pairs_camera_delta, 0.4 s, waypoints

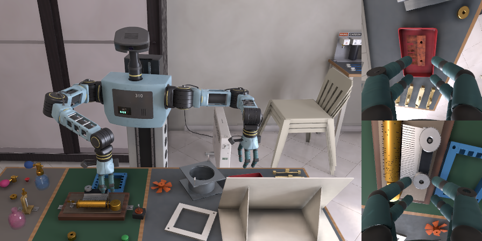R -296 265 1372, 0 90 44, -19 -44 88, 33, tips 18 -24 131, 19 24 132, -19 24 131, -19 -24 131. L 286 178 1464, 0 89 45, -19 -44 88, 31, tips 19 23 131, 19 -24 131, -19 -23 131, -19 23 131. Base. Camera 1733, 0 -89 -45

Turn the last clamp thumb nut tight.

R: position x=-13 y=-6 z=+12 rotation rx=+0.2 ry=-54.4 rz=-27.1 grip=+1 thumb thumb_x=+0 thumb_y=+0 thumb_z=+0 index index_x=+0 index_y=+0 index_z=+0 middle middle_x=+0 middle_y=+0 middle_z=+0 ring ring_x=+0 ring_y=+1 ring_z=+0 | L: position x=+0 y=+0 z=+0 grip=+1 thumb thumb_x=+0 thumb_y=+0 thumb_z=+0 index index_x=+0 index_y=+0 index_z=+0 middle middle_x=+0 middle_y=+0 middle_z=+0 ring ring_x=+0 ring_y=-1 ring_z=+0 | base forward=+0 left=+0 turn_left=+0.0
